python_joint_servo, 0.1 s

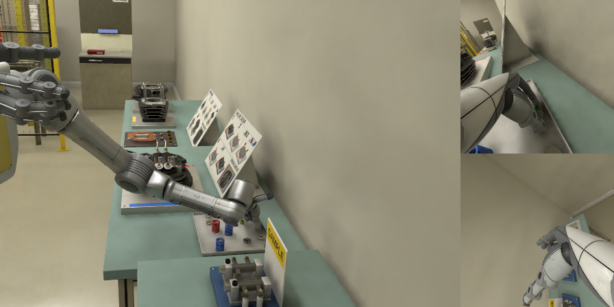R joints 75 70 -19 135 -119 91 -12, 529 -141 673, 67 74 -5, 66 -63 -40, 104, tips 9 -10 133, 25 112 135, 7 113 135, -11 113 131. L joints 20 36 -5 55 -6 -78 125, 564 720 9, 28 20 -94, 49 -87 -3, 4, tips 17 -36 122, 19 -65 123, 7 -47 75, -11 -44 67. Torso joints 831. Base. Camera 989 -608 790, -36 87 -35, 92 40 5
right.servo_j([1.312, 1.223, -0.323, 2.357, -2.083, 1.581, -0.201])
right.gripper.move(0.104)
right.move_thumb(0.009, -0.010, 0.133)
right.move_index(0.025, 0.112, 0.135)
right.move_middle(0.007, 0.113, 0.135)
right.move_ring(-0.011, 0.113, 0.131)
left.servo_j([0.356, 0.631, -0.095, 0.957, -0.110, -1.361, 2.182])
left.gripper.move(0.004)
left.move_thumb(0.017, -0.036, 0.122)
left.move_index(0.019, -0.065, 0.123)
left.move_middle(0.007, -0.047, 0.075)
left.move_ring(-0.011, -0.044, 0.067)
torso.move(0.831)
base.move(0.000, 0.000, 0.000)

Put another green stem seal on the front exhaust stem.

left.servo_j([0.351, 0.635, -0.087, 0.983, -0.109, -1.380, 2.172])
left.gripper.move(0.001)
left.move_thumb(0.017, -0.038, 0.121)
left.move_index(0.019, -0.063, 0.122)
left.move_middle(0.007, -0.047, 0.074)
left.move_ring(-0.011, -0.045, 0.067)
